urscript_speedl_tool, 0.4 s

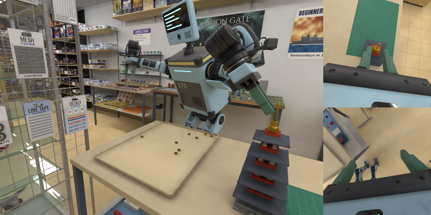R -237 72 1241, -14 98 -11, -58 0 81, 110. L 270 96 399, 52 77 -36, -57 0 -82, 27. Base. Camera 386, 1 25 97, 100 -3 0

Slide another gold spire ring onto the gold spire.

speedl(in_tool([0.000, 0.000, 0.000, 0.00, 0.00, 0.00]), a=5) # right
rq_move(0) # right
speedl(in_tool([-0.122, -0.059, -0.105, 0.00, 0.00, 0.00]), a=5) # left
rq_move(193) # left
set_base([0.000, 0.000, 0.000])
